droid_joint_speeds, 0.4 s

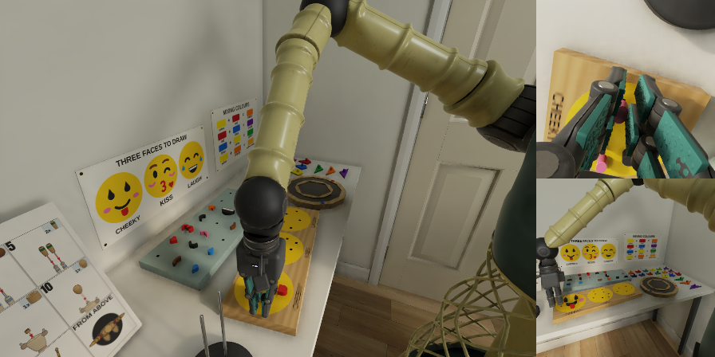R joints 121 22 38 108 -67 -48 -1, 701 -86 60, 0 0 -100, 90 -43 0, 12. Torso joints 569. Base. Camera 751 276 510, -15 -89 -43, -99 17 0

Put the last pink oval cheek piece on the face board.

[-0.01, 0.00, 0.00, -0.01, 0.00, 0.00, -0.02, 0.93, 0.000, 0.000, 0.000, 0.000]
